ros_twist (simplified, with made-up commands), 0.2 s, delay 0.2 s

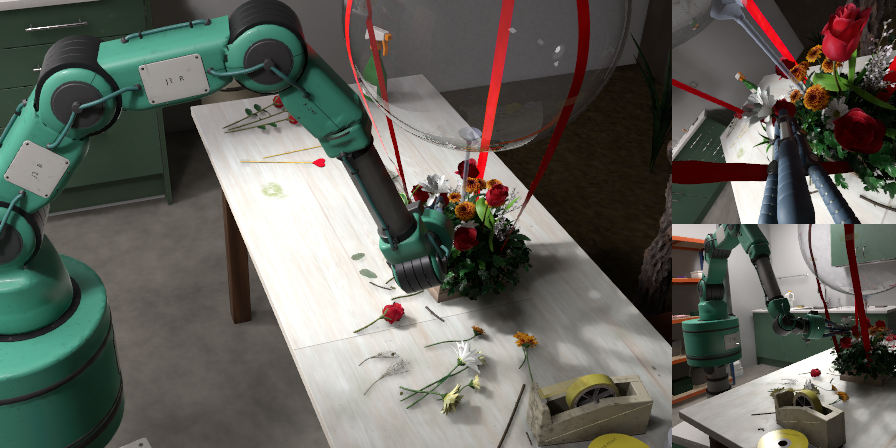R 864 -71 212, 68 71 -19, 72 -69 0, 9. Camera -157 -1316 1279, 43 70 -57, 85 -52 1

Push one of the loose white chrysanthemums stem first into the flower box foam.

twist: {linear: {x: 0.017, y: -0.021, z: -0.053}, angular: {x: 0.00, y: 0.00, z: 0.00}}
gripper: {position: 0.009}
